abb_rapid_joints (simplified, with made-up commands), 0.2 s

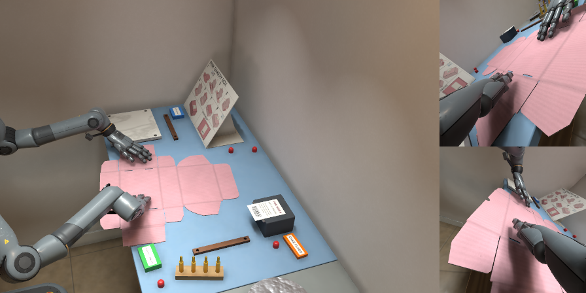R joints 22 38 -37 99 66 -58 -32, 533 -100 845, -1 7 -100, 39 92 6, 29, tips 58 103 74, 33 143 96, 6 154 100, -22 144 97. L joints 5 16 -2 100 37 -67 -27, 558 250 843, 4 -7 -100, -85 52 -7, 30, tips 58 -103 74, 34 -144 93, 6 -155 98, -22 -145 96. Torso joints 729. Base. Camera 426 -1267 2059, 27 75 -60, 95 -31 4
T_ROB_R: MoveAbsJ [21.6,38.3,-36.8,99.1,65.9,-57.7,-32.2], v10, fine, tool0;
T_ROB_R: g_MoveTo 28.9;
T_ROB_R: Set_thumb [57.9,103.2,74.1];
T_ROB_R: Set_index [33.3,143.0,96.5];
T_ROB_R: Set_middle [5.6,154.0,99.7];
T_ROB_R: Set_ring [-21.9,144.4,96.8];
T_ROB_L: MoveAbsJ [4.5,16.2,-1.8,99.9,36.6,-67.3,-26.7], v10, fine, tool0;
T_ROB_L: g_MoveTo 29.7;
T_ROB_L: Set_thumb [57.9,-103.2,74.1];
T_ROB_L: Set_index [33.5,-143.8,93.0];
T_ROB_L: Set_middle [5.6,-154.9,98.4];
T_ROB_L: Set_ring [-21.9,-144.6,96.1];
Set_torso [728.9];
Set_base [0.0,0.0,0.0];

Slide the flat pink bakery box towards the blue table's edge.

T_ROB_R: MoveAbsJ [21.4,39.4,-37.3,100.0,67.9,-59.8,-34.8], v80, fine, tool0;
T_ROB_R: g_MoveTo 25.7;
T_ROB_R: Set_thumb [57.5,103.3,74.4];
T_ROB_R: Set_index [33.5,142.9,96.6];
T_ROB_R: Set_middle [5.6,147.1,107.7];
T_ROB_R: Set_ring [-22.1,143.7,97.9];
T_ROB_L: MoveAbsJ [-1.0,15.0,-2.5,105.8,32.4,-68.6,-22.7], v200, fine, tool0;
T_ROB_L: g_MoveTo 14.2;
T_ROB_L: Set_thumb [57.5,-103.3,74.4];
T_ROB_L: Set_index [33.4,-142.0,95.8];
T_ROB_L: Set_middle [5.6,-147.9,106.4];
T_ROB_L: Set_ring [-21.9,-142.6,99.1];
